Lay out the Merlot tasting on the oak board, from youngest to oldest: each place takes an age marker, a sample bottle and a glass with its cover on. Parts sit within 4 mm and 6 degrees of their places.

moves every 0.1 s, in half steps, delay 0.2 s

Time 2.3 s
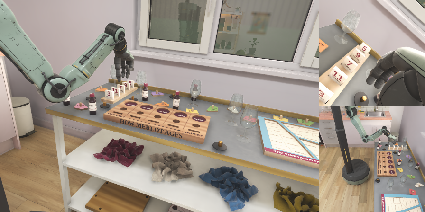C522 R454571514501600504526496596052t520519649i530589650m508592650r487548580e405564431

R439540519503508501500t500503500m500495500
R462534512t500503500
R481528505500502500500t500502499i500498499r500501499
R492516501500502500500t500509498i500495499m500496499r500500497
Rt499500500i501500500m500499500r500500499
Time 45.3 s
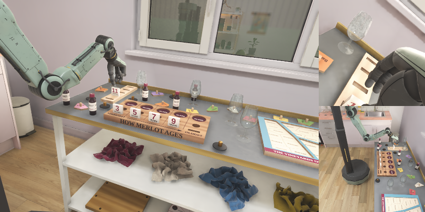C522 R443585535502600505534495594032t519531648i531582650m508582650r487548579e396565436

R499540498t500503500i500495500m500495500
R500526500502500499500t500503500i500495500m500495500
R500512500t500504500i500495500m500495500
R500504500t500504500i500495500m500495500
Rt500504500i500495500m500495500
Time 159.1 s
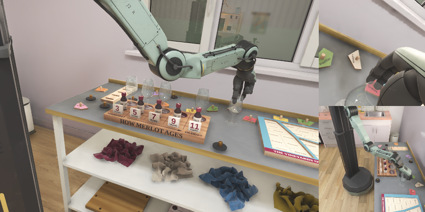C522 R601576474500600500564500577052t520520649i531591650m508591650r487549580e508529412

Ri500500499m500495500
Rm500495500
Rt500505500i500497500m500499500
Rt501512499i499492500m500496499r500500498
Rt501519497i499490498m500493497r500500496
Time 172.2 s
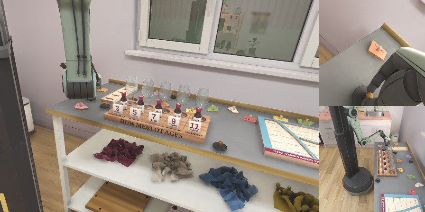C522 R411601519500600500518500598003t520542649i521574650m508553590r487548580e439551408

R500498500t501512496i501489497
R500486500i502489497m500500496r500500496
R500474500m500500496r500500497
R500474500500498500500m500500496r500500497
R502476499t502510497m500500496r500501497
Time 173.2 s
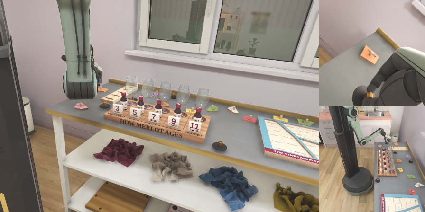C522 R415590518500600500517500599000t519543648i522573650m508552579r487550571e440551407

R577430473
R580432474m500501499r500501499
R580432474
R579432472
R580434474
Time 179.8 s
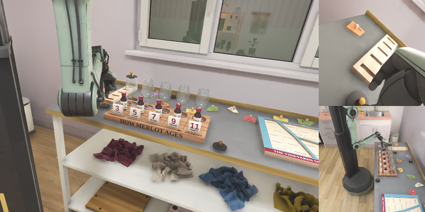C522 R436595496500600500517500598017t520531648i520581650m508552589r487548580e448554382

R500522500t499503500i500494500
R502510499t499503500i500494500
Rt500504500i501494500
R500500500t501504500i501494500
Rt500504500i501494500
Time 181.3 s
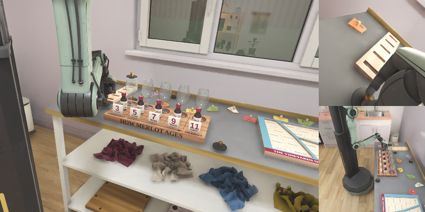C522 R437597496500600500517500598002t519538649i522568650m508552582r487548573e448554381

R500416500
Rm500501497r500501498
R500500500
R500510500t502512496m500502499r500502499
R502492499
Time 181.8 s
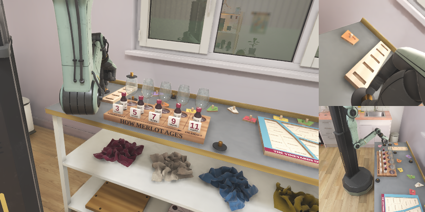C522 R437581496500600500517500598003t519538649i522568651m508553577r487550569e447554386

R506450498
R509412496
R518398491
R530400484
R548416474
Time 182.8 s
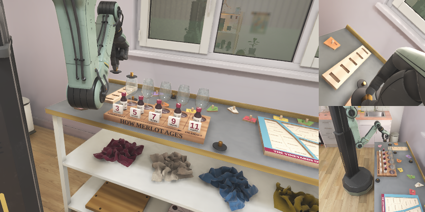C522 R455551487500600501517499599003t519538648i522568650m508554576r487552568e448554395

R604490515
R600494527
R592504529
R578512526
R547512517
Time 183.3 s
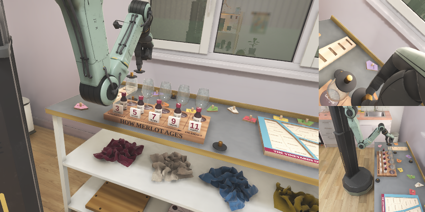C522 R484549489500600500517500599003t519538648i522568650m508554576r487552568e456552403

R517510506501500497500
R503514501
R500520500
R500514500
hold
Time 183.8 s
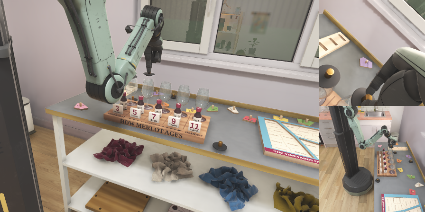C522 R493552492500600500517500599003t519538648i522568650m508554576r487552568e460551406

R500500500
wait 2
R500506500
R499514503
R499518503
R500516500
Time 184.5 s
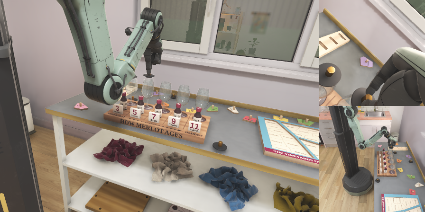C522 R493554492500600500517500599003t519538648i522568650m508554576r487552568e459552404

R499514496504500500500
R500512496508500499500
R500506496508500499500
hold
R500500500500500500500
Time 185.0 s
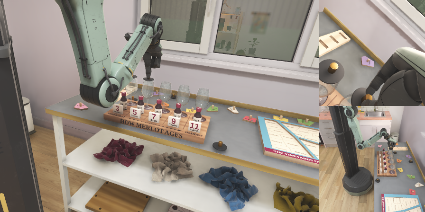C522 R493559492501600503517497599003t519538648i522568650m508554576r487552568e457553400

hold
Rt502509498i502490497
Rt501503499i501497499
R500498500t500499500i500501500
hold
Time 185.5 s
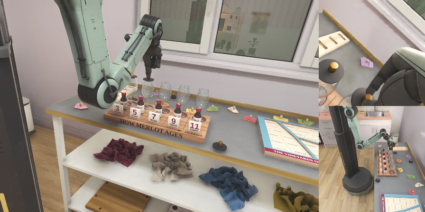C522 R493559492501600504517496598003t519538648i522568651m508554576r487552568e456553399

hold
Rt500499500i500501500
Rt500497500i499503500
R500498500t500493500i498509499m500499503r500499503
Rm500499504r500497507
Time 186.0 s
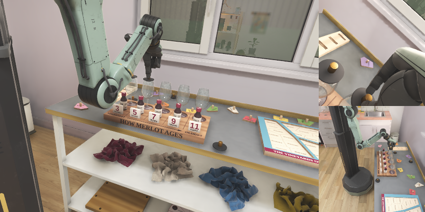C522 R493559492501600504517496598006t519536648i522570651m508554576r487552568e456553399

Rt500498500m500499509r500497508
Ri500502500m500500506r500499506
R500496500t501499500i500503500m499501505r500500504
R500482500t500495500i499506500m499500503r500500503
R499466503500502500500t500496500m500500503
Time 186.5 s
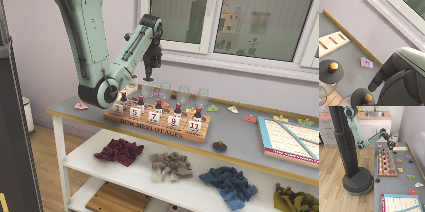C522 R493558492501600504517496598016t519531648i520579650m508553584r487549576e457553399

R500462511500510500500t500498500m500500502
R499470526498518501500m500500502
R496492559498526501500
R495516589498530501500m500499501
R486530595498534501500
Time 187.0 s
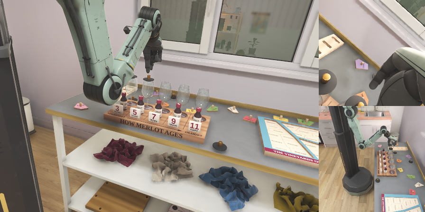C522 R492551495501600504524496597023t519527648i520585650m508553588r487549579e459551405

R472534585500536500500
R453534569500536500500
R442536556500536500500
R436544545502536499500
R436556535500536500500
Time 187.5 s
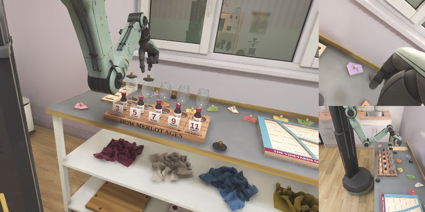C522 R486558517500600501554499584022t519527648i520585650m508552589r487549579e456548419

R450574525500536500500
R466588517500534500500
R480588510501528502500
R489578506501522502500
R496558501500514500500
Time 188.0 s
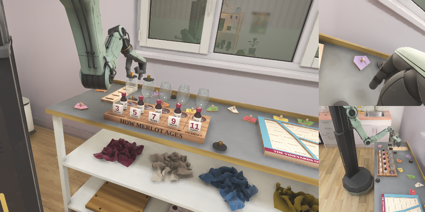C522 R472576526501600500580499561022t519527648i520585650m508552589r487549579e448547423

R498538501500508500500
R500518500
hold
hold
hold
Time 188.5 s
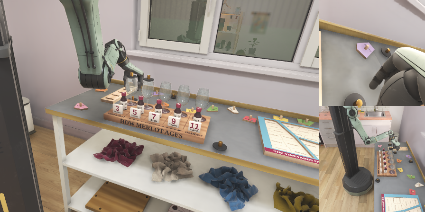C522 R470590527500600500587500550022t519527648i520585650m508552589r487549579e447546423

R499514498t500503500i500496500
R501530497t500504500i500495500
R501538497i501495500
R500540500t500503500i501495500
R500534500t500503500i501495500
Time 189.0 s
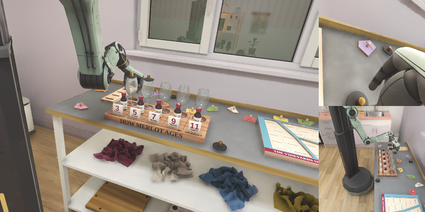C522 R470595527500600500586500550017t519530648i520581650m508552589r487549579e447547423

R500522500t500503500i500495500
R500510500t500503500i500495500
Rt500503500i500495500
Rt500504500i501495500
Ri501495500
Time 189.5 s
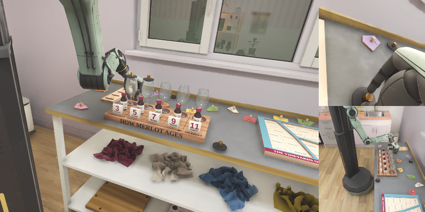C522 R470601527500600500586500550009t520534648i521574650m508552589r487549579e447547422

Rt500504500i501495500
Rt500499500i500499499
Rt500504499i500495498m500500499r500500499
Rt501510497i501490496m500500496r500500496
R500498500t501513496i502488496
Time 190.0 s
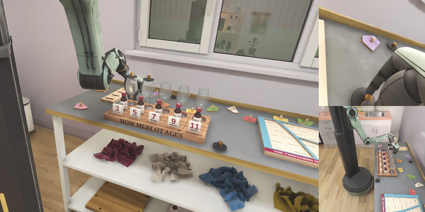C522 R470601527500600500586500550005t520536649i522569650m508552589r487549579e447547422

R500486500t501512497m500500496r500500496
R500474500m500500496r500500497
R500466500m500500496r500500497
R502464499m500500496r500501497
R509464495t502511497m500500496r500501497
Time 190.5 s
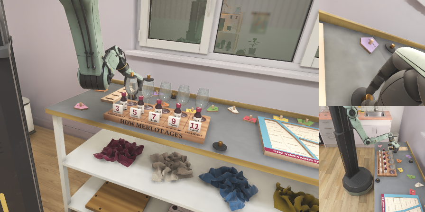C522 R470597527500600500586500550003t519538648i522568650m508552583r487549573e447547422

R522464490
R542450480m500501497r500501497
R559434469
R570430463
R575434461m500501499r500501499
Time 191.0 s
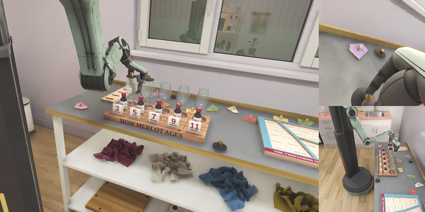C522 R477585524500600500586500550003t519538648i522568650m508553577r487550569e449547421

R577438460
R579440460497500499500
R581444459
R582444456
R576444452
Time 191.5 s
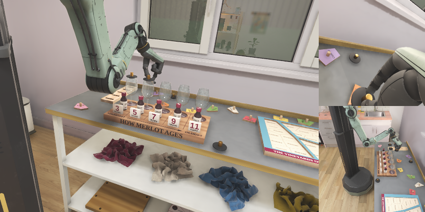C522 R498567513500600500586500551004t519538648i522568650m508555576r487551567e455548419

R570442446
R556444434
R540450425
R507474421497500499500
R479496427
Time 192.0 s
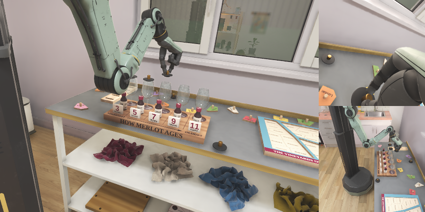C522 R517551497500600500586500550004t519538648i522568650m508555576r487551567e463547418

R478508453
R489510481
R497518497
R501524502
R501516502
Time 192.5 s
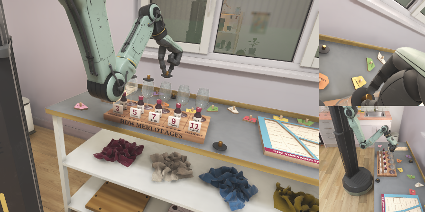C522 R514551483501600499586500551004t519538648i522568650m508555576r487551567e461551408

hold
R497500499
hold
R500502500
R500508500
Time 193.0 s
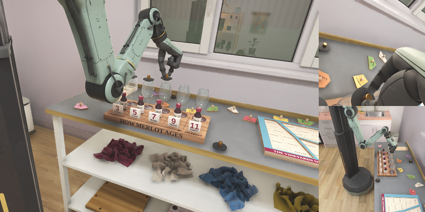C522 R514553484500600499586500551004t519538648i522568650m508555576r487551567e460551407

R500514500
R500516500
R500516500
R500514500
R498512501501500497500
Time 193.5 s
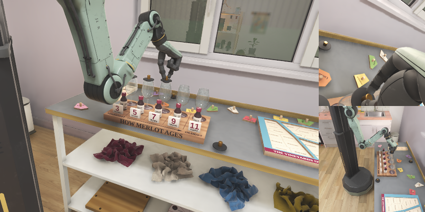C522 R514557484500600499586500551004t519538648i522568650m508555576r487551567e459551405

hold
hold
hold
Rt502509498i501492498
Rt501503499i501497499
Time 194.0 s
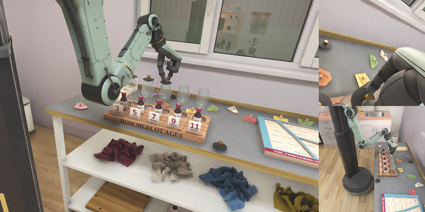C522 R514559484501600499586499550004t519538648i522568650m508555576r487551567e458552403

R500498500t500499500i500500499
Ri500501500
Rt500499500
Ri500501500
Rt500497500i500502500
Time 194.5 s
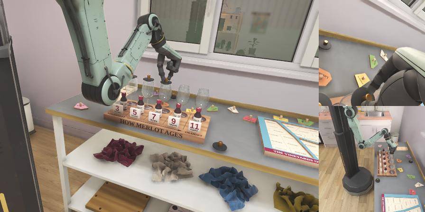C522 R514559484501600499586499550006t519537648i522570650m508555576r487551567e458552403

Rt500495500i499507500m500499503r500499503
Rt500496500i499507500m500499504r500497507
Rt500499500i499506500m500499508r500497508
R500496500m500500506r500499507
R500482500t500497500i499505500m500502505r500500505
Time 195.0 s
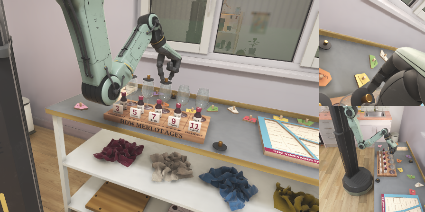C522 R514558484501600499586499550014t519532648i521577650m508553580r487549573e458552403

R501468502t500495500i499506500m500500503
R504470511m500500503r500500502
R508482527498498501500
R515504556498496501500m500500502
R521522584500494500500m500499501
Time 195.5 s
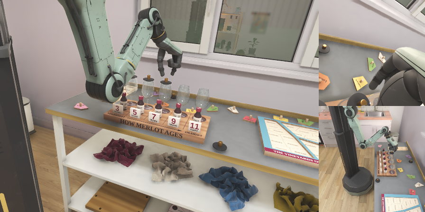C522 R515553485501600499586499551022t519528648i520584650m508554587r487548579e460551407

R524536592503494501500m500499501
R524542592503494501500m500499501
R525544589502494499500
R525544589502494499500
R522546588504492499500
